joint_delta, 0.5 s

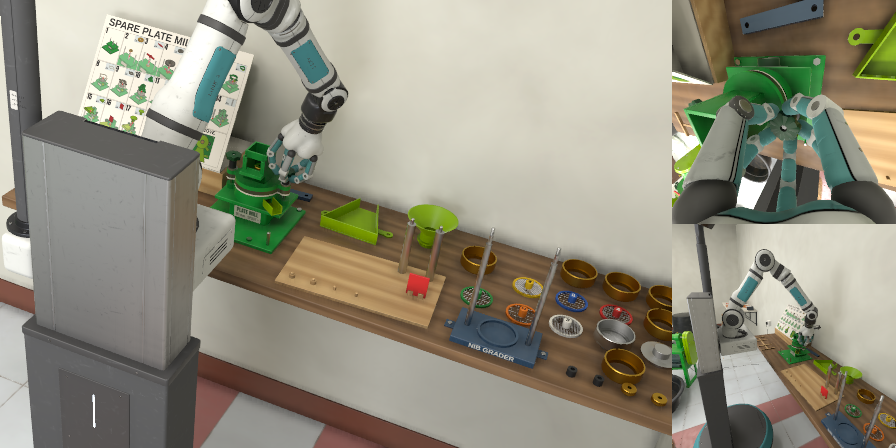R joints 18 24 114 27 47 109, 536 -65 146, 8 32 -94, -82 -51 -24, 27, tips 0 -23 146, 19 -16 146, 15 13 145, -5 21 142, -21 0 143. Torso joints 703. Base. Camera -1106 -655 1119, 82 22 -53, 34 -93 13

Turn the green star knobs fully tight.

R496499498488500509483t501516491i484523488m483491490r495479493l521486491 B500500500
